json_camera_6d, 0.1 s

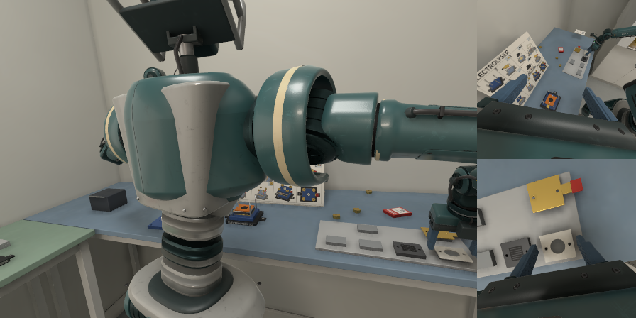R 535 219 612, 20 84 51, 92 2 -39, 75. L -101 -176 850, 87 48 10, -7 33 -94, 110. Base. Camera 419, -8 -98 -20
{"right": {"position": [0.535, 0.219, 0.612], "rotation": [0.337, -0.545, 0.768, 0.920, 0.017, -0.392], "gripper": 0.075}, "left": {"position": [-0.101, -0.176, 0.850], "rotation": [0.486, -0.814, -0.319, -0.073, 0.327, -0.942], "gripper": 0.110}, "base": [0.000, 0.000, 0.000]}

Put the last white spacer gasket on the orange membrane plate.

{"right": {"position": [0.536, 0.225, 0.614], "rotation": [0.337, -0.545, 0.768, 0.920, 0.016, -0.392], "gripper": 0.075}, "left": {"position": [-0.101, -0.176, 0.850], "rotation": [0.485, -0.814, -0.319, -0.073, 0.326, -0.942], "gripper": 0.110}, "base": [0.000, 0.000, 0.000]}
